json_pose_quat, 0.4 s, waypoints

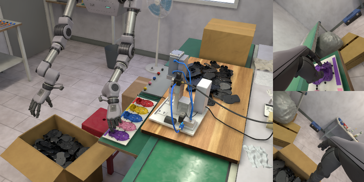R 641 -77 51, -1 -11 -99, 100 -9 0, 96, tips 15 -12 123, 26 105 124, 5 106 125, -16 106 122, -40 102 103. L 582 383 48, 6 25 -97, -92 -37 -15, 7, tips 14 -31 124, 22 -61 125, 5 -45 64, -12 -42 57, -28 -40 52. Base. Camera 1480 942 963, -76 -36 -53, -44 90 2
{"right": {"position": [0.641, -0.077, 0.051], "rotation": [0.037, 0.737, 0.673, -0.038], "gripper": 0.096, "thumb": [0.015, -0.012, 0.123], "index": [0.026, 0.105, 0.124], "middle": [0.005, 0.106, 0.125], "ring": [-0.016, 0.106, 0.122], "little": [-0.040, 0.102, 0.103]}, "left": {"position": [0.582, 0.383, 0.048], "rotation": [0.121, -0.825, 0.550, 0.045], "gripper": 0.007, "thumb": [0.014, -0.031, 0.124], "index": [0.022, -0.061, 0.125], "middle": [0.005, -0.045, 0.064], "ring": [-0.012, -0.042, 0.057], "little": [-0.028, -0.040, 0.052]}, "base": [0.000, 0.000, 0.000]}

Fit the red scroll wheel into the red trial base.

{"left": {"position": [0.582, 0.383, 0.049], "rotation": [0.122, -0.825, 0.550, 0.045], "gripper": 0.018, "thumb": [0.015, -0.024, 0.124], "index": [0.022, -0.070, 0.125], "middle": [0.005, -0.043, 0.073], "ring": [-0.012, -0.041, 0.065], "little": [-0.028, -0.038, 0.058]}}
